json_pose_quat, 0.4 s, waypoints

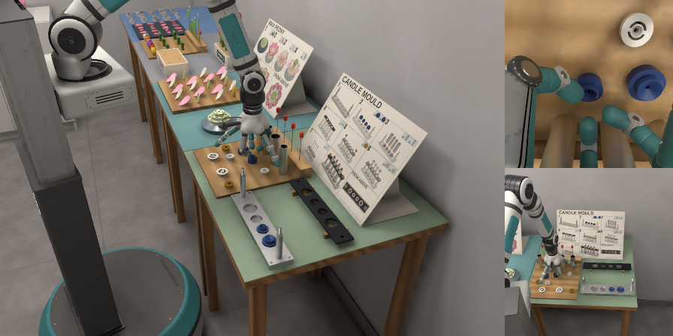R 479 -203 36, 0 0 -100, 90 44 -1, 26, tips 0 -21 132, 113 -37 129, 12 17 133, -13 17 133, -113 -37 129. Camera -177 -1219 799, 45 69 -56, 84 -54 0
{"arm": {"position": [0.479, -0.203, 0.036], "rotation": [0.001, -0.529, -0.848, 0.002], "gripper": 0.026, "thumb": [0.000, -0.021, 0.132], "index": [0.113, -0.037, 0.129], "middle": [0.012, 0.017, 0.133], "ring": [-0.013, 0.017, 0.133], "little": [-0.113, -0.037, 0.129]}}

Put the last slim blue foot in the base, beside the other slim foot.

{"arm": {"position": [0.479, -0.203, 0.030], "rotation": [0.000, -0.529, -0.849, 0.002], "thumb": [0.000, -0.022, 0.132], "index": [0.112, -0.036, 0.129]}}
